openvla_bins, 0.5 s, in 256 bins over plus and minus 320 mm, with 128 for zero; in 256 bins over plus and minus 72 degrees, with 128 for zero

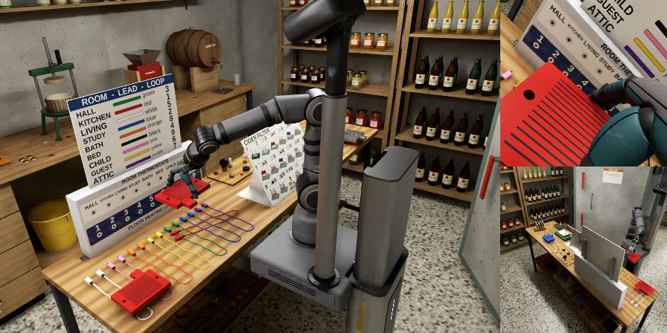R -208 76 1141, 1 91 42, -79 -25 56, 81, tips 12 -18 100, 18 93 103, 3 91 104. Base. Camera 823, -4 -90 -44

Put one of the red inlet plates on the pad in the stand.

128 128 128 128 128 128 255 128 128 128 128 128 128 128 128 128 128 74 128
